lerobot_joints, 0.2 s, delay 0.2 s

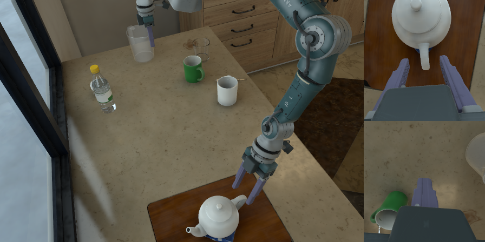R joints 39 72 -89 113 52 -55 59, 199 -290 166, 0 1 -100, -8 -100 -1, 0. L joints -39 70 -28 82 -13 -7 98, 138 457 105, 36 9 -93, 24 -97 0, 48. Torso joints 842. Camera 375 841 862, -16 -67 -72, -95 31 -8
{"right_j1.pos": 39.1, "right_j2.pos": 71.8, "right_j3.pos": -89.4, "right_j4.pos": 113.4, "right_j5.pos": 51.6, "right_j6.pos": -54.7, "right_j7.pos": 58.6, "right_grip.pos": 0, "left_j1.pos": -39.0, "left_j2.pos": 69.8, "left_j3.pos": -28.0, "left_j4.pos": 82.2, "left_j5.pos": -12.8, "left_j6.pos": -7.0, "left_j7.pos": 97.8, "left_grip.pos": 61, "t1.pos": 841.9}

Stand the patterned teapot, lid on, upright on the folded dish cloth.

{"right_j1.pos": 39.1, "right_j2.pos": 71.9, "right_j3.pos": -89.4, "right_j4.pos": 113.4, "right_j5.pos": 51.5, "right_j6.pos": -54.8, "right_j7.pos": 58.7, "right_grip.pos": 0, "left_j1.pos": -66.3, "left_j2.pos": 80.4, "left_j3.pos": -12.8, "left_j4.pos": 96.0, "left_j5.pos": -42.7, "left_j6.pos": -16.5, "left_j7.pos": 135.5, "left_grip.pos": 61, "t1.pos": 841.7}
